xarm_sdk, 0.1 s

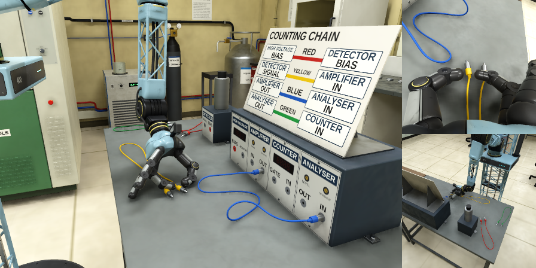R 566 -216 11, 17 -76 -63, -93 -33 15, 21, tips 0 -23 158, 30 124 157, 0 21 160, -30 124 157. Camera 442 -917 418, 24 91 -33, 97 -26 0
arm.set_servo_cartesian([566.0, -215.8, 11.1, 166.6, -49.8, -60.3])
arm.set_gripper_position(119)
arm.move_thumb(0.0, -23.3, 157.6)
arm.move_index(30.3, 124.4, 156.9)
arm.move_middle(0.0, 21.3, 160.1)
arm.move_ring(-30.3, 124.4, 157.0)

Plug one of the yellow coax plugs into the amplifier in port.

arm.set_servo_cartesian([566.1, -215.8, 11.0, 166.4, -49.8, -60.1])
arm.set_gripper_position(120)
arm.move_thumb(0.0, -23.3, 157.8)
arm.move_middle(0.0, 21.6, 160.3)
arm.move_ring(-30.3, 123.9, 157.5)
